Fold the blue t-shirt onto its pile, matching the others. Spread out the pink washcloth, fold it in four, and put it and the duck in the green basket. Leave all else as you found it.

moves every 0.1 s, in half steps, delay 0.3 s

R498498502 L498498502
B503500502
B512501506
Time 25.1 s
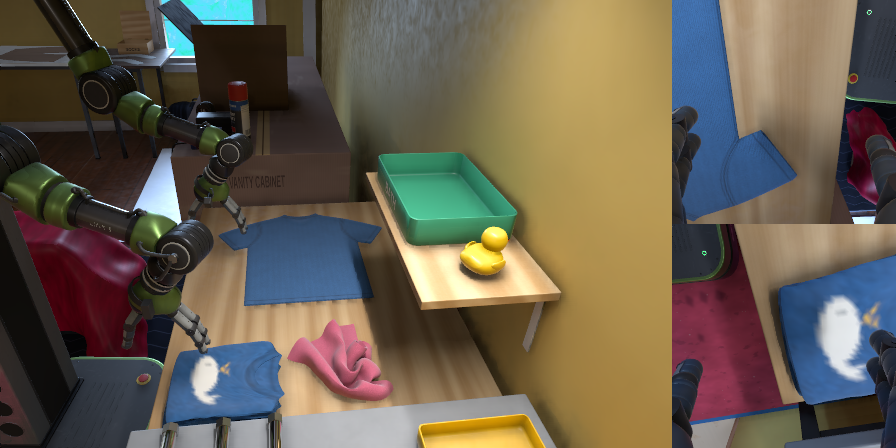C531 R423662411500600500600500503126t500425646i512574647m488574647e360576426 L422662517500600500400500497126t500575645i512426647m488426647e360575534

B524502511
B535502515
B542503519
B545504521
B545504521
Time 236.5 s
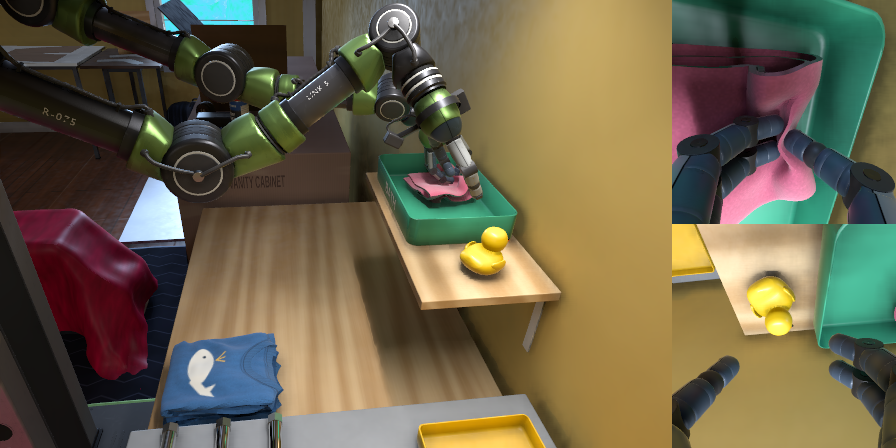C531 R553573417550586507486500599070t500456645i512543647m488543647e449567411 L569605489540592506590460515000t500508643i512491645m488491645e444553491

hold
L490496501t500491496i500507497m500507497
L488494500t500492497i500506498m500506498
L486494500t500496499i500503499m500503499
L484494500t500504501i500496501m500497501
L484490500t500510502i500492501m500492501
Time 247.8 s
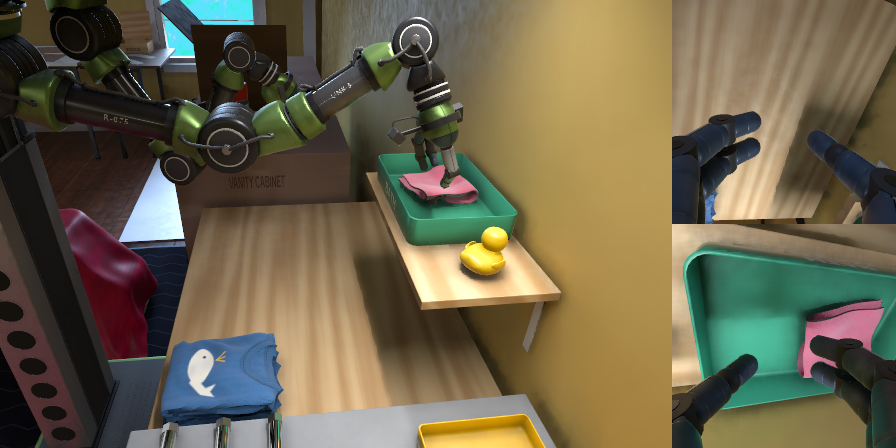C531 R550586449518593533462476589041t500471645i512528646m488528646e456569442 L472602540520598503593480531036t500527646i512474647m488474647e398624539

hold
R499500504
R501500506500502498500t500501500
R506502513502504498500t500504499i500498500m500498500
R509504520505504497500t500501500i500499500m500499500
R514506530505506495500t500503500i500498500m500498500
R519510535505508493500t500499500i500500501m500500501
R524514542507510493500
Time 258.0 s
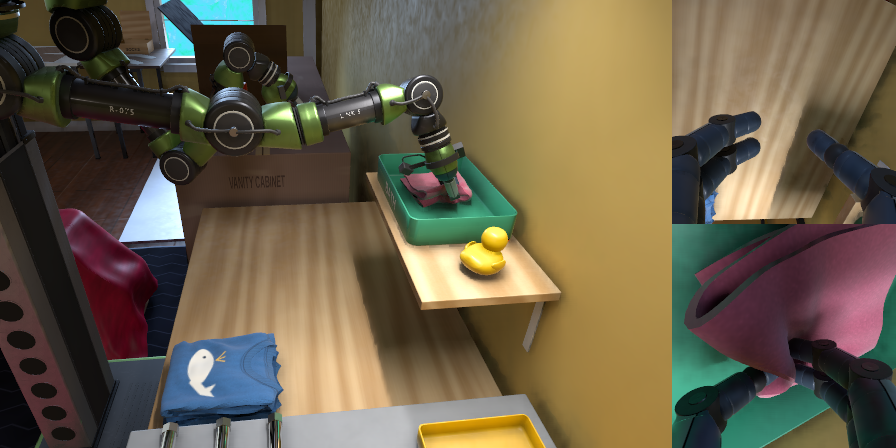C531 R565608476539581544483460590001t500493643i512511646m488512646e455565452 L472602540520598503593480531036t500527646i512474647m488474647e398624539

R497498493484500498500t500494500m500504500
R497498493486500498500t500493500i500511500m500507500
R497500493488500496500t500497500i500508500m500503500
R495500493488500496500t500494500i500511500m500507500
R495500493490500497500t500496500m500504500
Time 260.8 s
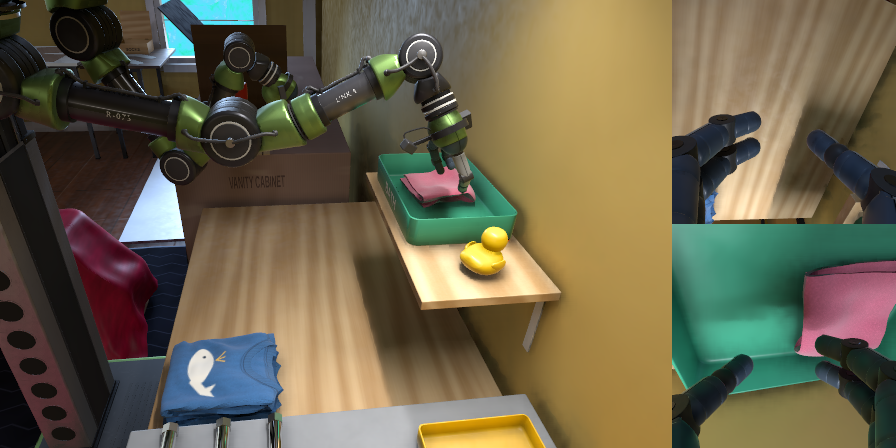C531 R559590454530590532465479591049t500467646i512533646m488532647e456567444 L472602540520598503593480531036t500527646i512474647m488474647e398624539

R486486427501488506500
R488490440
R491492450
R493494467
R495496479
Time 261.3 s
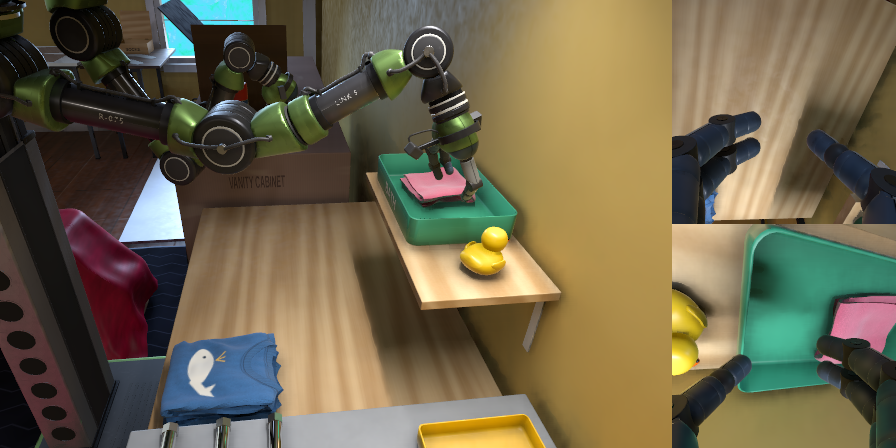C531 R556585437521591536456476586051t500465646i512534646m488533647e457565434 L472602540520598503593480531036t500527646i512474647m488474647e398624539

hold
hold
hold
hold
hold
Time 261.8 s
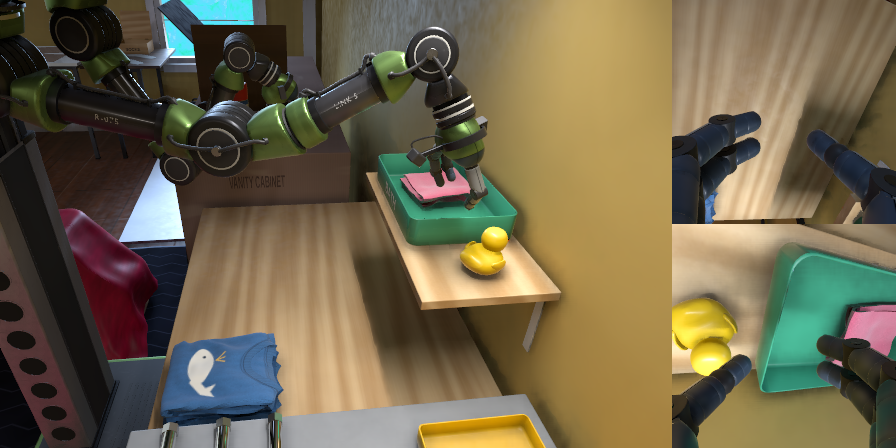C531 R555585429520591536455475586051t500465646i512534646m488533647e457564429 L472602540520598503593480531036t500527646i512474647m488474647e398624539

hold
hold
R497498504
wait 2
R496496501
hold
R496496499
R496498497498498498500
R499498492t500499500i500501500m500502500
R500498486497496495500
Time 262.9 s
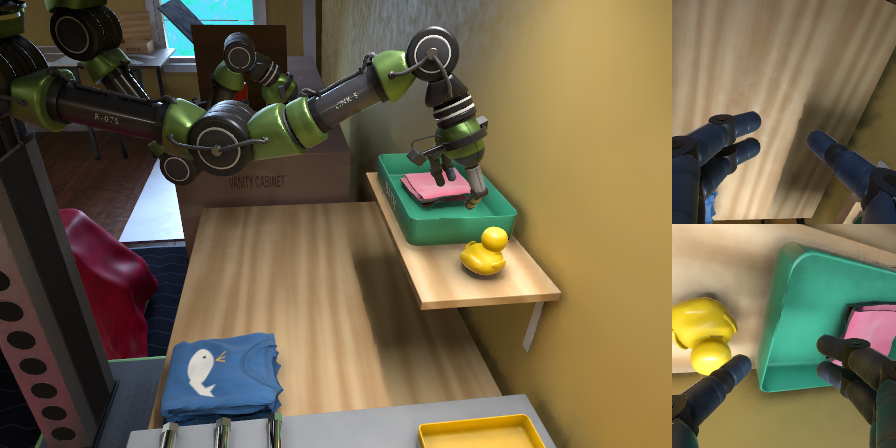C531 R555585429520591536455475586051t500465646i512534646m488533647e457564429 L472602540520598503593480531036t500527646i512474647m488474647e398624539

R501496480495496493500t500498500i500502500m500502500
R504496474495494489500t500498500i500502500
R507496467494492489500t500497500i500503500m500503500
R512498461492492487500
R516504460492492487500t500496500i500504500m500504500
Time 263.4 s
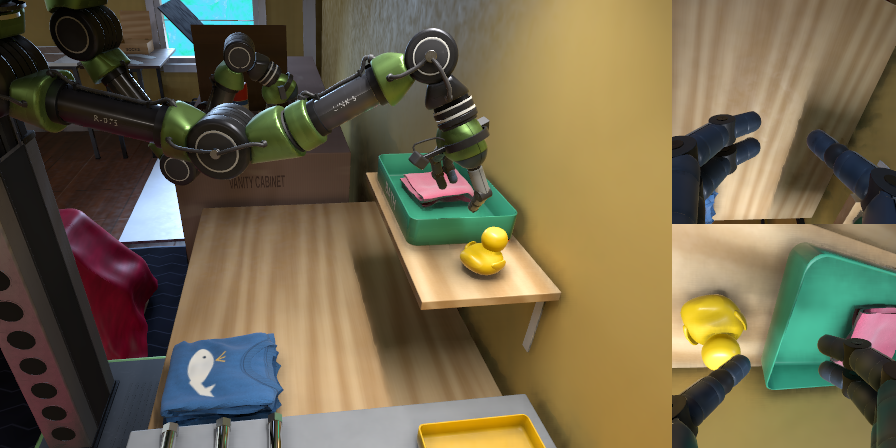C531 R556584426522591535452479585054t500464646i512535646m488535647e456565428 L472602540520598503593480531036t500527646i512474647m488474647e398624539

R522508463492490485500i500503500
R525514469492490485500i500503500
R525522477490490484500
R526528486490492484500t500499500m500501500
R527532492492492485500
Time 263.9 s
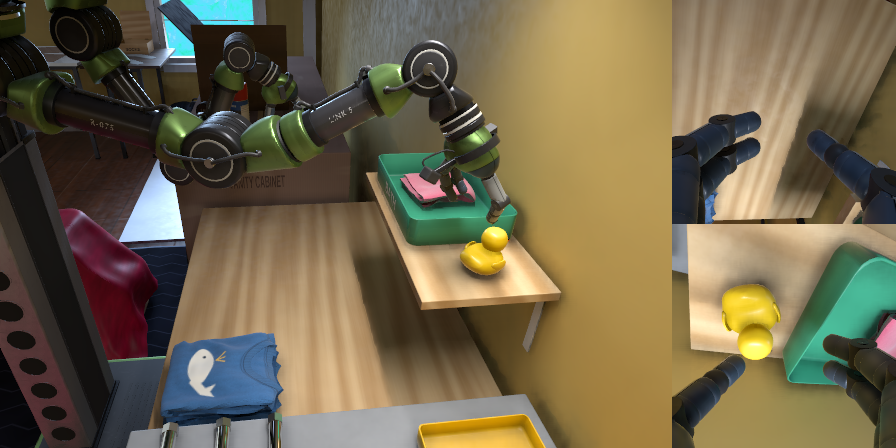C531 R560585417528591531445489583062t500460646i512539646m488539647e456567425 L472602540520598503593480531036t500527646i512474647m488474647e398624539

R524536499494494489500
R522540503497496493500
R519538509
R517534510
R513528510
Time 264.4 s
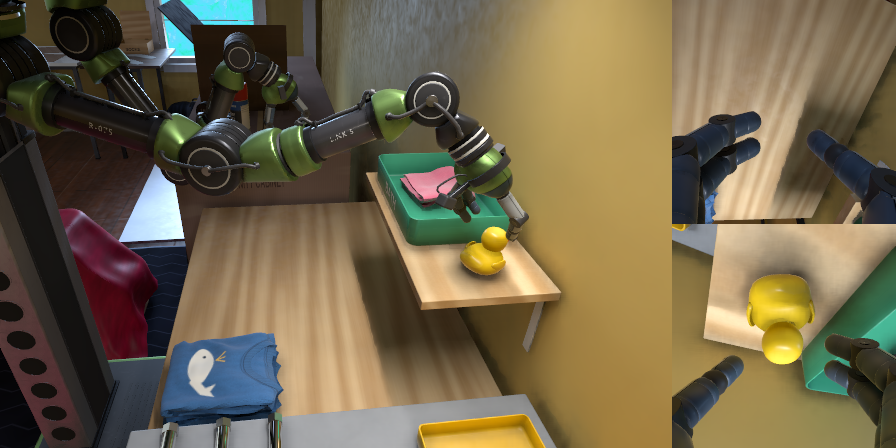C531 R567593414535589528439499579064t500459646i512540646m488540647e455570423 L472602540520598503593480531036t500527646i512474647m488474647e398624539

R507524509
R503516508
R501510506
R499504504
hold
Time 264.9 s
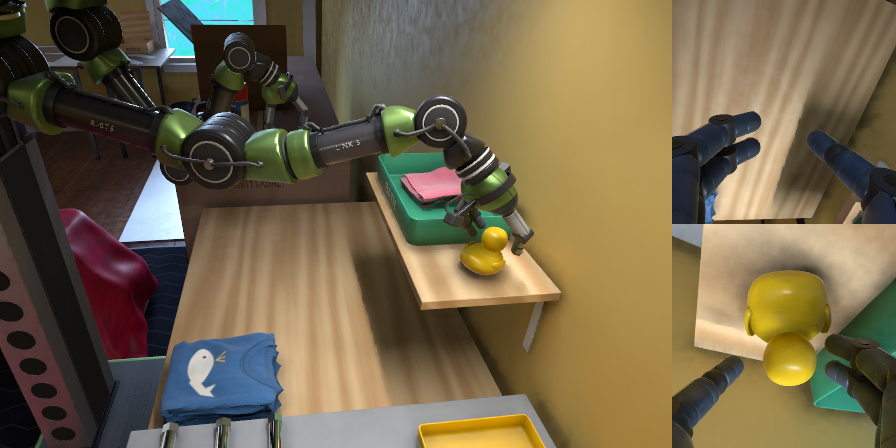C531 R571600416536589528439500579064t500459646i512540646m488540647e455568424 L472602540520598503593480531036t500527646i512474647m488474647e398624539

hold
Rt500503500i500497500m500497500
R493496503t500504500
R493496505t500503500m500497500
R491496505t500502500
Rt500506499i500495500m500495499
Rt500502500i500499500m500498500
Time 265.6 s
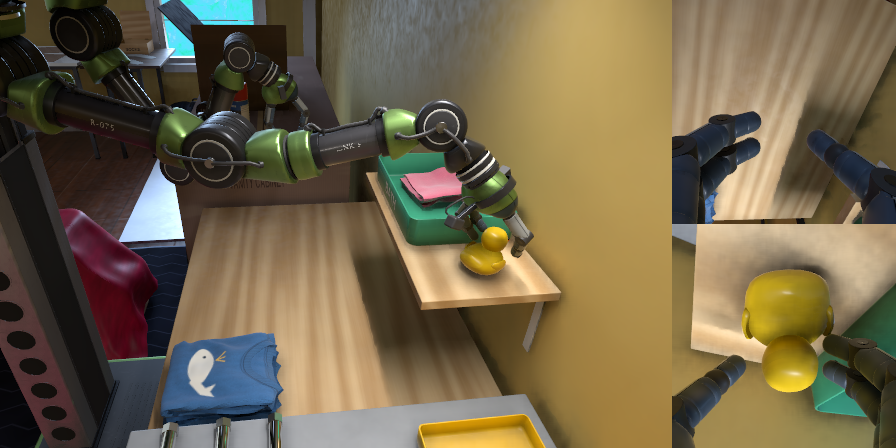C531 R571601416536589528439500579059t500462646i512538646m488538647e456567425 L472602540520598503593480531036t500527646i512474647m488474647e398624539

Rt500506499i500495500m500495499
Rt500501500i500499500m500499500
Rt500505499i500496499m500496499
Rt500501500i500499500m500499500
Rt500505500i500496500m500496500
Rt500502501i500498501m500498501
Rt500501500i500499500m500499500
Rt500505499i500496499m500496499
Rt500501500i500499500m500499500
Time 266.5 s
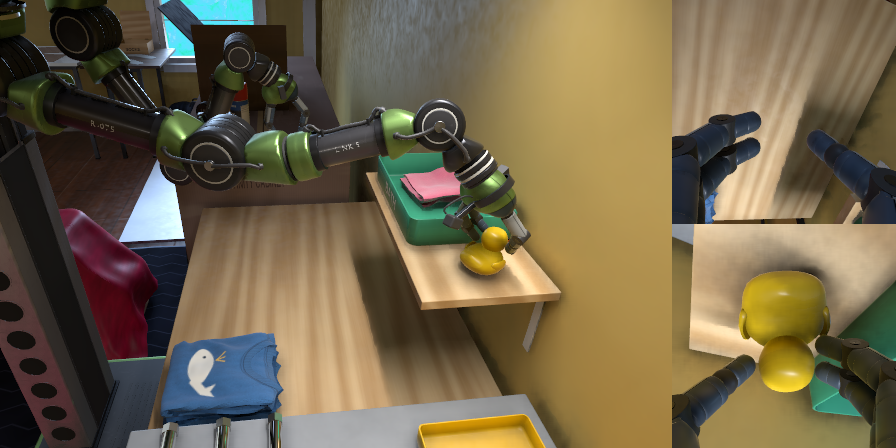C531 R571601417536589528439500579046t500469645i512532646m488531646e455568425 L472602540520598503593480531036t500527646i512474647m488474647e398624539

Rt500505500i500496500m500497500
Rt500499501i500500501m500501501
Rt500503500i500497500m500498500
Rt500507498i500495499m500494499
Rt500510497i500492498m500492498
hold
Rt500510497i500492498m500491498
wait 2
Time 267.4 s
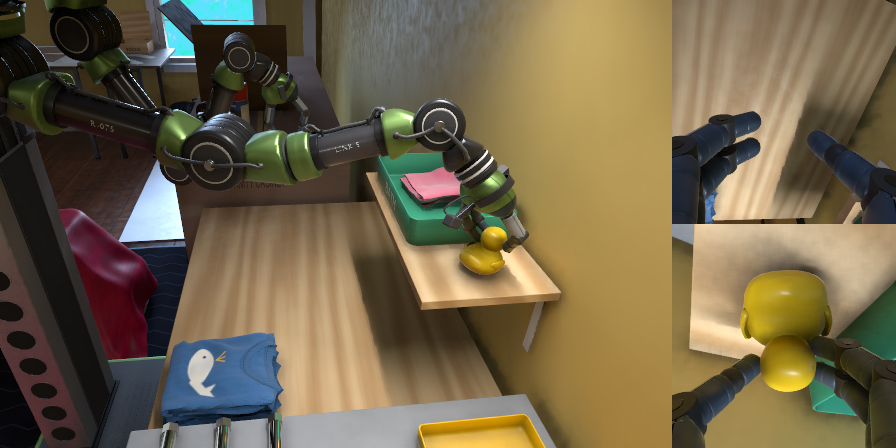C531 R571601417536589528439500579036t500475645i512527646m488528646e455568425 L472602540520598503593480531036t500527646i512474647m488474647e398624539

Rt500509498
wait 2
R496494501
R496490501
R496484501500502500500
R495476503500504500500
R495468503500506500500
R495460503500508500500
R495452505500508500500
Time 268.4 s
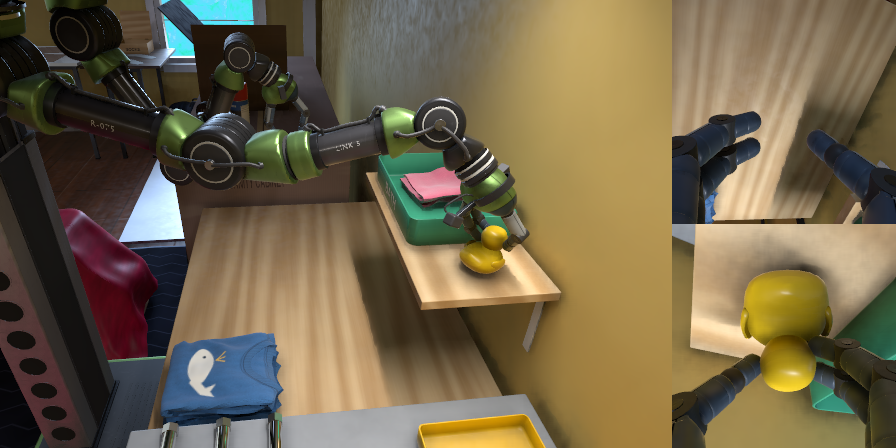C531 R571600417536589528439500579035t500475645i512527646m488527646e455568425 L472602540520598503593480531036t500527646i512474647m488474647e398624539

R493446507500510500500
R492440511500510500500
R491438517498512500500
R490440525498512500500
R489444535500512500500
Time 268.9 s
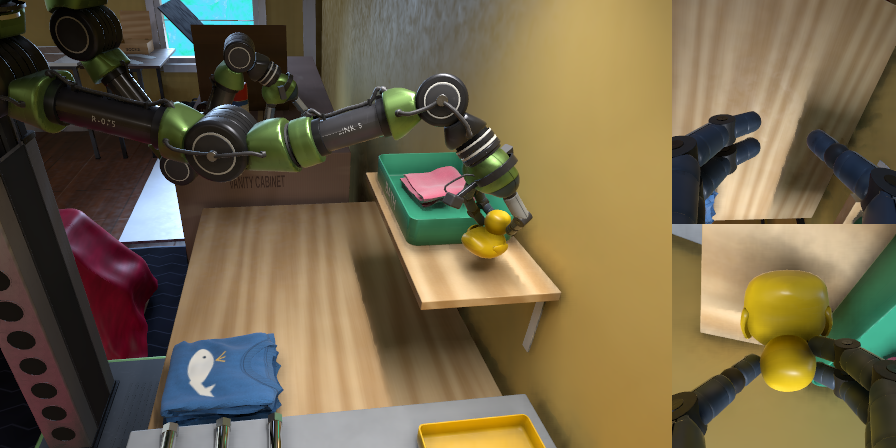C531 R571592417537589526444500583035t500475645i512527646m488527646e456565426 L472602540520598503593480531036t500527646i512474647m488474647e398624539

R488450545500512500500
R487460551500512500500
R484470556500512500500
R483480560500512500500
R483488562500512500500
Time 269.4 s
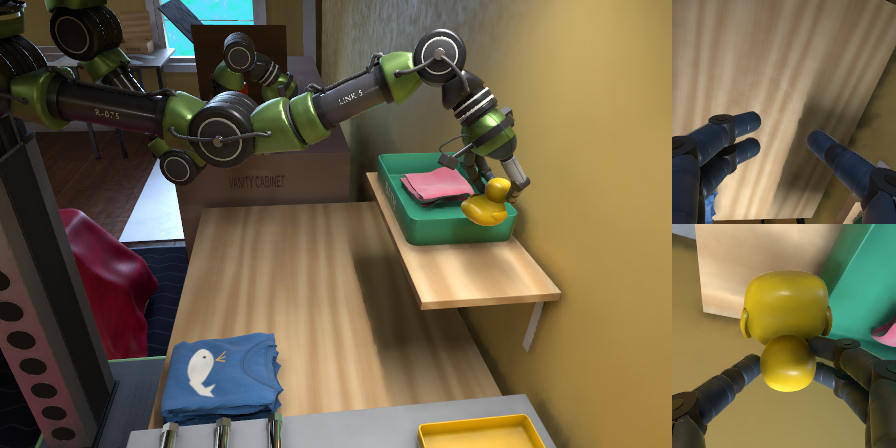C531 R570580423540589522452500588035t500475645i512527646m488527646e458560430 L472602540520598503593480531036t500527646i512474647m488474647e398624539

R485496564500512500500
R485506562500512500500
R485516561500512502500
R486526555500512502500
R487536549500510500500
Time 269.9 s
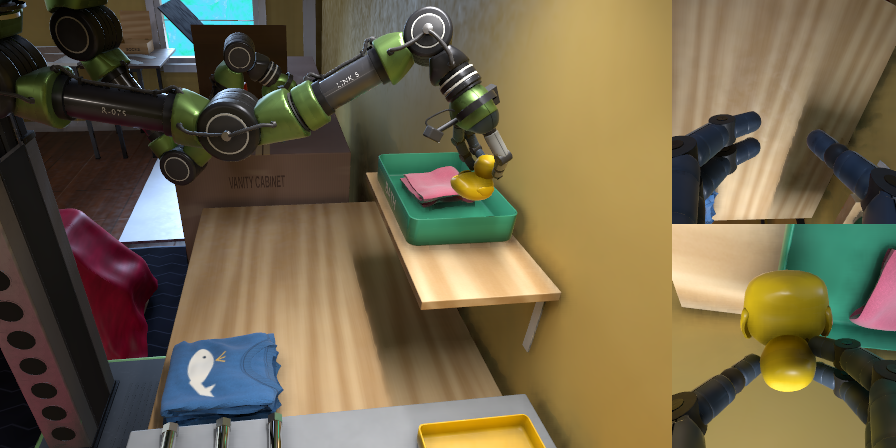C531 R567576436542589518460500592035t500475645i512527646m488527646e457562439 L472602540520598503593480531036t500527646i512474647m488474647e398624539

R489548537500508500500
R492554527500506500500
R494556515
R495554509
R495548505
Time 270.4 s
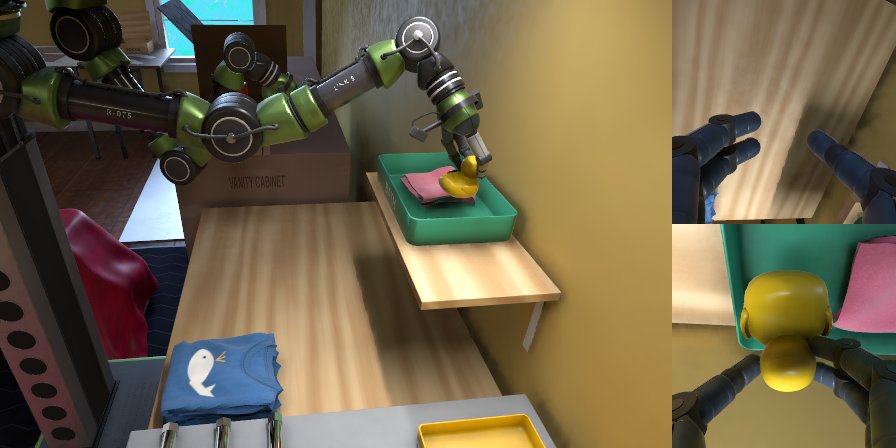C531 R565582447543589515468500595035t500475645i512527646m488527646e456566446 L472602540520598503593480531036t500527646i512474647m488474647e398624539

R495542503
R496532501
R496526501
R496516499
R496510499
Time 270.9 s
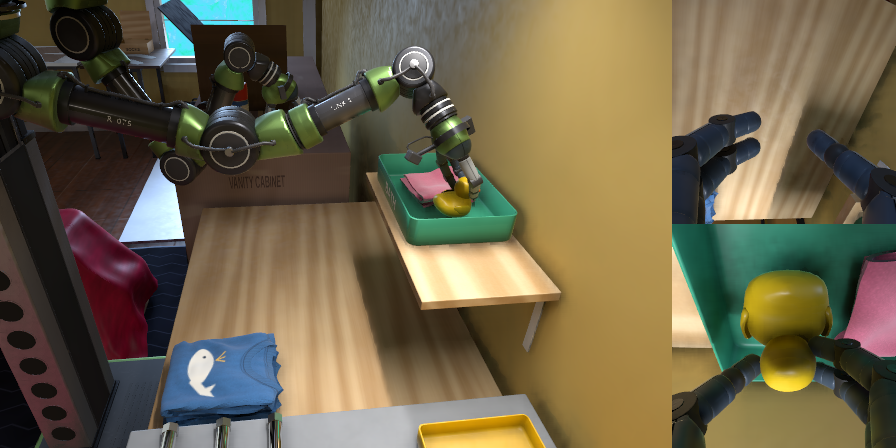C531 R565594450543589514469500595035t500475645i512527646m488527646e454573448 L472602540520598503593480531036t500527646i512474647m488474647e398624539

R496504499
hold
hold
hold
R496500501
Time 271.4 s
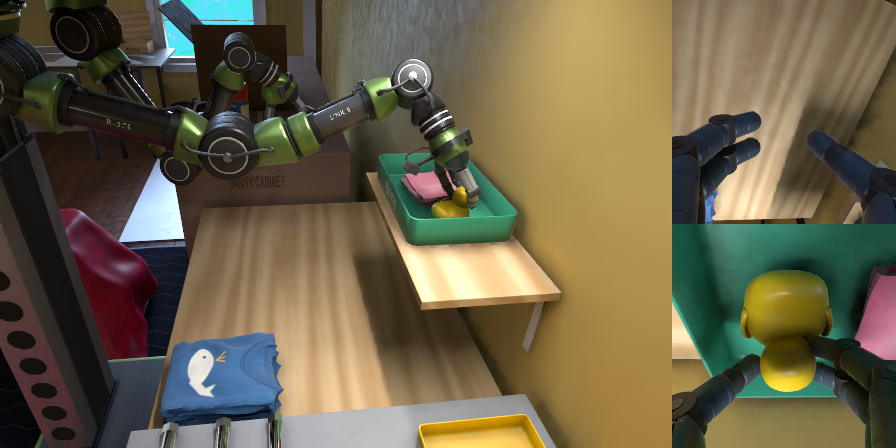C531 R565599450543589514469500595035t500475645i512527646m488527646e453575448 L472602540520598503593480531036t500527646i512474647m488474647e398624539

R496502499
R498504500
R498506500
R496506501
R496504501
hold
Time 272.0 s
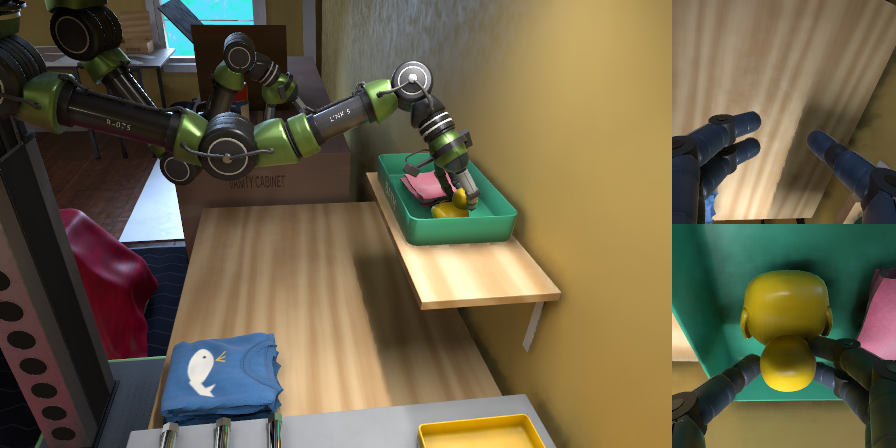C531 R565600450543589514469500595035t500475645i512527646m488527646e453575448 L472602540520598503593480531036t500527646i512474647m488474647e398624539

hold
R496500499t500507498i500494499m500493499
Rt500502500i500498500m500498500
Rt500499500i500501500m500501500
Rt500498500i500502500m500502500
Rt500498500i500503500m500502500
Ri500502500
Rt500497500i500503500m500504500
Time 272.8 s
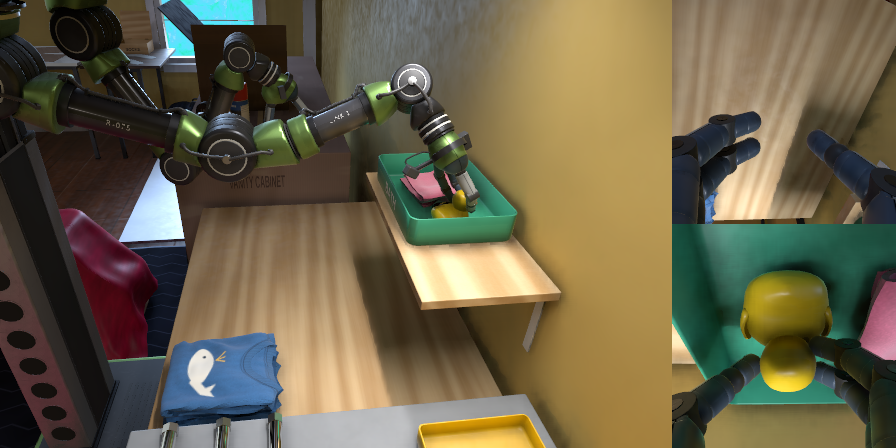C531 R565600450543589514469500595037t500474645i512528646m488528646e453576448 L472602540520598503593480531036t500527646i512474647m488474647e398624539

Rt500494500i500503500m500504500
hold
Ri500502500m500501500
Rt500495500i500504500m500503500
hold
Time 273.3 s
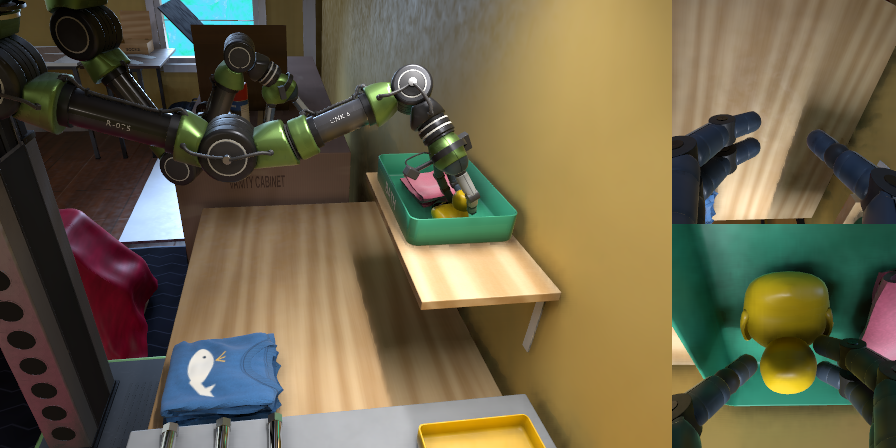C531 R565601450543589514469500595046t500469645i512531646m488533646e453576447 L472602540520598503593480531036t500527646i512474647m488474647e398624539

hold
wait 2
R496494499
R492490499i500501500m500501500
R488482498502500498500
R482476497t500499500
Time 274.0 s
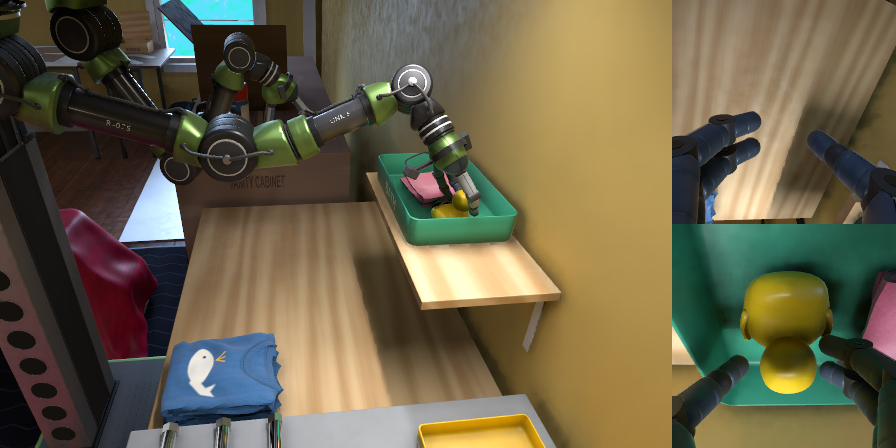C531 R565601450543589514469500595055t500463645i512535646m488535646e453576447 L472602540520598503593480531036t500527646i512474647m488474647e398624539

R477466495504498499500i500501500
R471460494504498499500t500498500i500502500m500502500
R460454494507498497500
R452450495507498497500
R442452496508498497500
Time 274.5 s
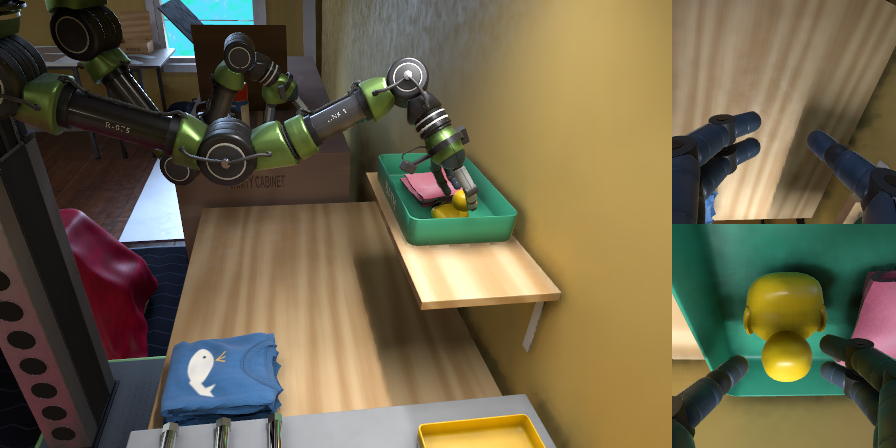C531 R562597449544589515469499595056t500463645i512536646m488536646e452578447 L472602540520598503593480531036t500527646i512474647m488474647e398624539

R436458497508498499500t500498500i500502500m500502500
R430466498508498499500
R427472502508498499500
R425478503508498497500
R423484503508498497500
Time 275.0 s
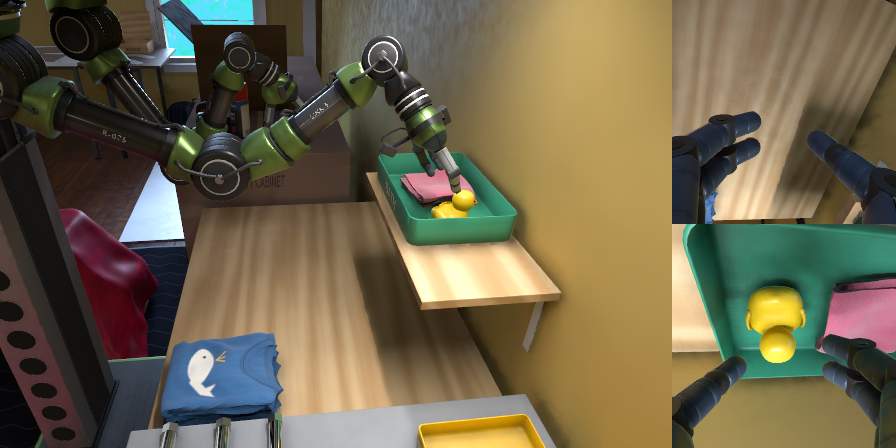C531 R552587448546587521468494594059t500461645i512538646m488538646e449585445 L472602540520598503593480531036t500527646i512474647m488474647e398624539

R423488503508496499500
R422494505508496499500
R422496505508498499500
R424500507508498499500
R430502506506498499500
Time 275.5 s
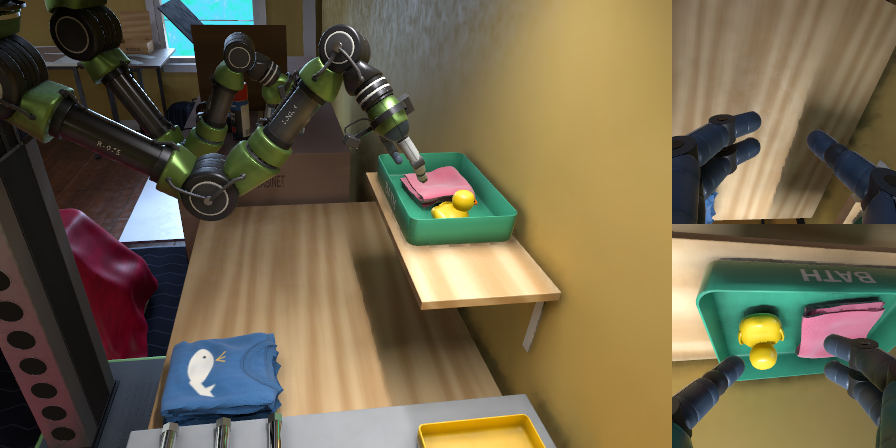C531 R536582449547584527466489593062t500460645i512539646m488539646e443595444 L472602540520598503593480531036t500527646i512474647m488474647e398624539

R441504506506498499500
R451504505504498499500
R461502504504498501500
R473502504
R482500501502498500500
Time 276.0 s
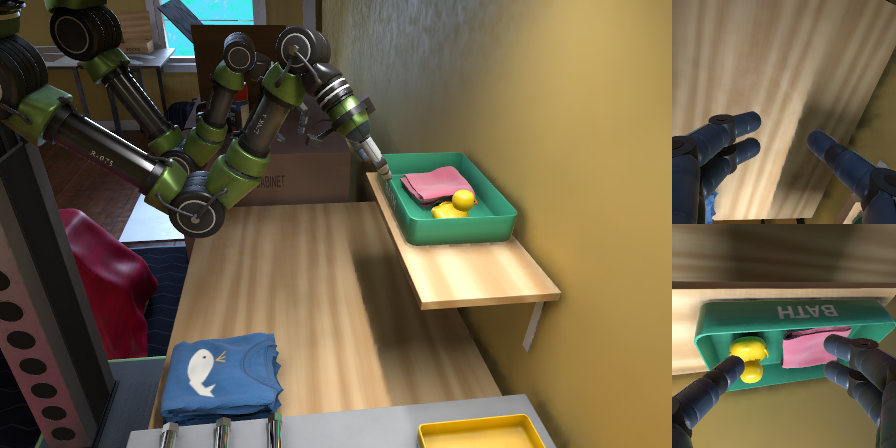C531 R520582450548582532464485592062t500460645i512539646m488539646e437604443 L472602540520598503593480531036t500527646i512474647m488474647e398624539

R490500501
hold
hold
hold
hold
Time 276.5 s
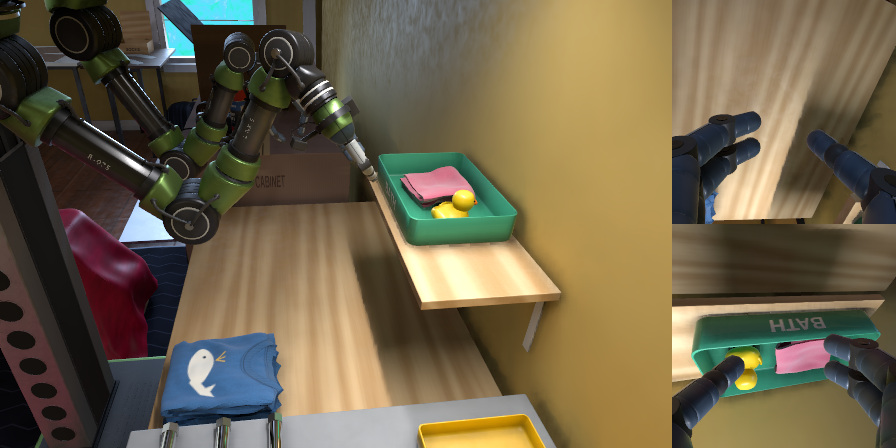C531 R515583450548581534463483591062t500460645i512539646m488539646e434607443 L472602540520598503593480531036t500527646i512474647m488474647e398624539

hold
hold
R498498500
hold
hold
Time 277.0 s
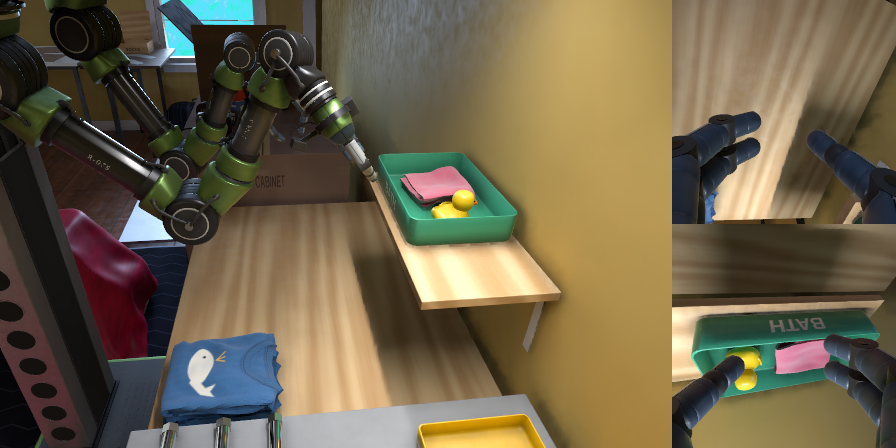C531 R515583450548581534463483591062t500460645i512539646m488539646e434607443 L472602540520598503593480531036t500527646i512474647m488474647e398624539

hold
hold
hold
hold
hold
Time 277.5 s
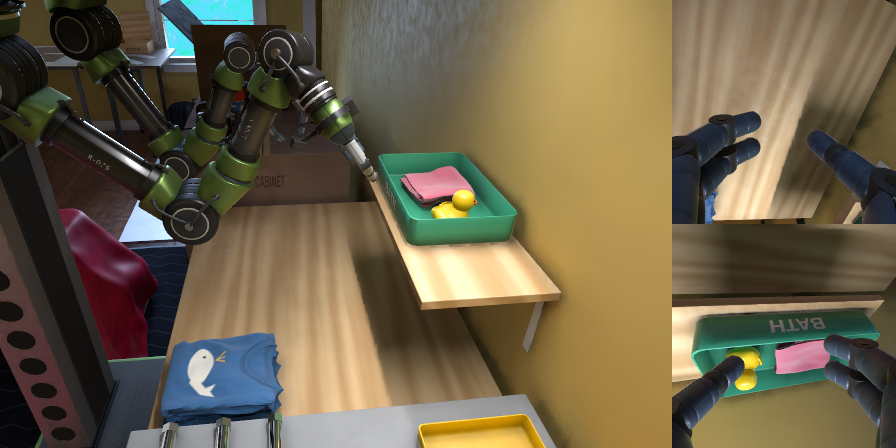C531 R515583450548581534463483591062t500460645i512539646m488539646e434607443 L472602540520598503593480531036t500527646i512474647m488474647e398624539

done
